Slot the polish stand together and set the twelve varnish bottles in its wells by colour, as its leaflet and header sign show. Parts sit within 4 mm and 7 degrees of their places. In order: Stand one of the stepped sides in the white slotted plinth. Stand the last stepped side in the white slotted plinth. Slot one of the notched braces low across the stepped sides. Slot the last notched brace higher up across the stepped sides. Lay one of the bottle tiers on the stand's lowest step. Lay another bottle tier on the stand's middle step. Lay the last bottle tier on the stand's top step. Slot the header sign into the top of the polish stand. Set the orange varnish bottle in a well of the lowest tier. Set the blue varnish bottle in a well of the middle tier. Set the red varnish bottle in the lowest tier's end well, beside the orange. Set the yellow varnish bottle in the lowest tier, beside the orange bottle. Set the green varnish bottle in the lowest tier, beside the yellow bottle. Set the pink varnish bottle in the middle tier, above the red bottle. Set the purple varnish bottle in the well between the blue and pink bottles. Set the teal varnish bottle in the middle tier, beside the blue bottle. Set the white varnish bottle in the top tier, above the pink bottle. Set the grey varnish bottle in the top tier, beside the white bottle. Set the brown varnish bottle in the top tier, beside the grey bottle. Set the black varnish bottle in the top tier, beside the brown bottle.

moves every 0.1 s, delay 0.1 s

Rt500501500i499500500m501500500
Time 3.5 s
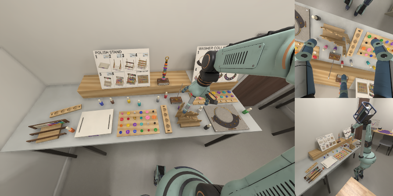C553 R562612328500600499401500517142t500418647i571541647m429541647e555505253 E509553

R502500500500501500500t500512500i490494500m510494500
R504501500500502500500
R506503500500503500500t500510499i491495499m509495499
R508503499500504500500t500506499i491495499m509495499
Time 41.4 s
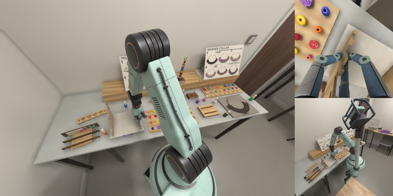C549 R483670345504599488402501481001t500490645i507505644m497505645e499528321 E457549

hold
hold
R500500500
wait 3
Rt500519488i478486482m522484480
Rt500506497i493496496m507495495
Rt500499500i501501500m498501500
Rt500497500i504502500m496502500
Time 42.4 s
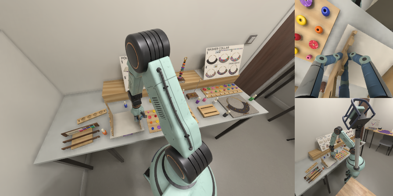C549 R483670345504599487402501481002t500489645i507505644m496506645e499528321 E457549

Rt500497500m496501500
hold
Rm498500500
Rt500501500
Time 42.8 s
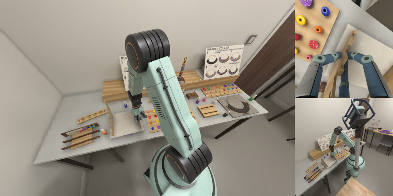C549 R483670345504599487402501481010t500485646i511507644m492508645e499528321 E457549

hold
Ri499500500m501500500
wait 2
R500491500t500495500i504502501m493503501
R500482500i506503502m491503501
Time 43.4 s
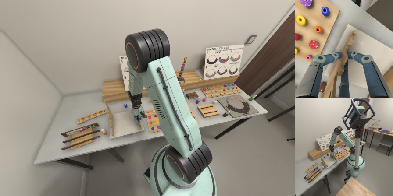C549 R483670345504599487402501481009t500486646i510507644m492508645e499528321 E457549

R501477500t500495501i506503502m492502501
R500476499t500497501i505502501m495501501
R496479497500501499500
R490484494500503499500t500498500m498500500
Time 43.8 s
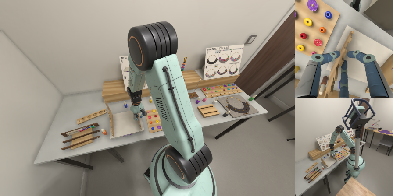C549 R483661345504599488402501481023t500480646i516510646m484511646e503522316 E457549

R478485489500506499500t500499500
R466484483501510499500
R455486479502515499500
R448489477502519499500
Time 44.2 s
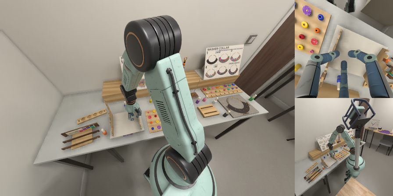C549 R474653341504599488401503490026t500479647i518511646m482511646e501519309 E457549

R444493476502522499500
R441496477502524500500
R441500478502525500500
R442503478502526500500
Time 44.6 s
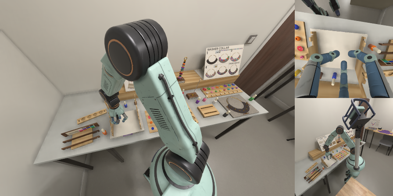C549 R450650331504600492403505522026t500479647i518511646m482511646e493520302 E457549

R442505478503527500500
R442507478503528500500
R443510479502527501500
R442512479502526501500
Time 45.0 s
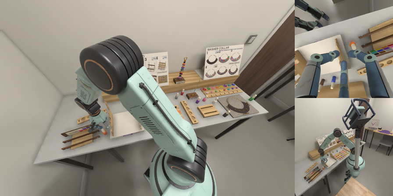C549 R425652322503600495419505558026t500479647i518511646m482511646e480527298 E457549

R442515479502525501500
R444516479502522501500
R447517480502519501500
R451518481502516502500
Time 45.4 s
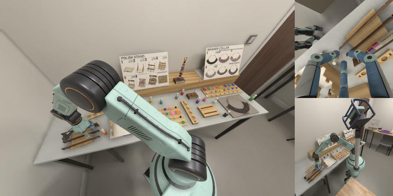C549 R401657312502600498445503584026t500479647i518511646m482511646e465540294 E457549

R461517485501512502500
R473514489500508502500
R486512494500504501500
R494511498
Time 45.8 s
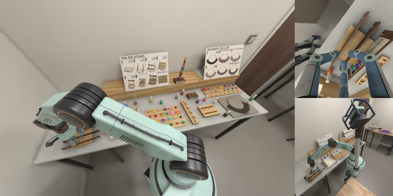C549 R384664306501600500462501592026t500479647i518511646m482511646e455553290 E457549

R498507500
hold
hold
hold
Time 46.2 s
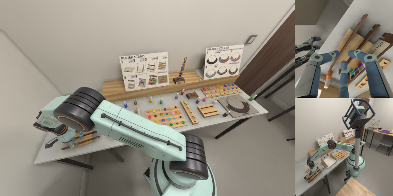C549 R382667305501600500463500593026t500479647i518511646m482511646e453556290 E457549

hold
R500507501500501500500
R500515502t500501500
R501522503500501500500t500504498i496497498m505497498
R501525503t500503500i498498500m502499500
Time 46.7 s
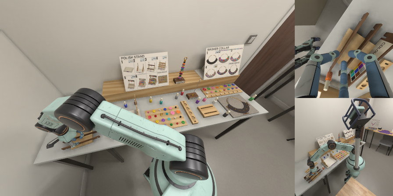C549 R382670305500600500463500593026t500479647i518511646m482511646e452558291 E457549

R500522502500501501500t500506498i492495497m508495497
R500516501t500513494i484491491m516491491
R500507500t500502499i497498499m503498499
Rt500495503i507504504m493504504
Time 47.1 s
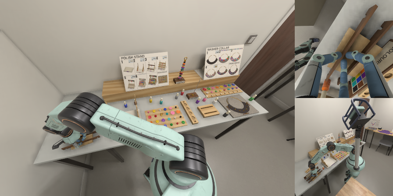C549 R382679306500600500465500594007t500487644i509506643m491506643e450563292 E457549

Rt500493504i511505506m489505506
Rt500495502i502501503m498500503
Rt500498500i497498501m503498501
Ri495497500m505497500
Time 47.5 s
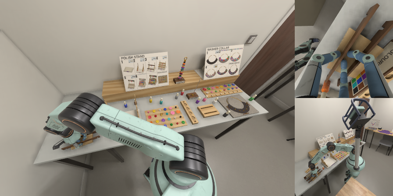C549 R382680306500600500465500594021t500481647i516509647m485509647e450563292 E457549

Ri495497499m506497499
Rt500501500i495497499m506497499
Ri495497500m505497500
Ri496497500m504497500
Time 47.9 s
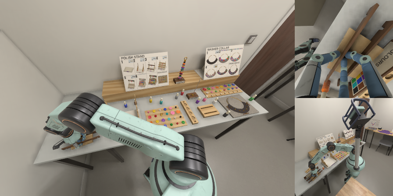C549 R382680306500600500465500594011t500481647i510506647m491505647e450563292 E457549

Ri496497500m504497500
Rt500507497i492495495m508495495
R500501500t500519491i478488483m522487483
Rt500528484i468482470m533482469
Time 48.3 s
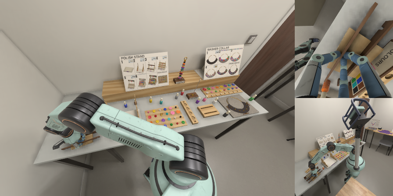C549 R382680306500600500465500594005t500482646i507503647m494503647e450563291 E457549

Rt500528483i466482467m534481466
hold
Rt500526483
hold
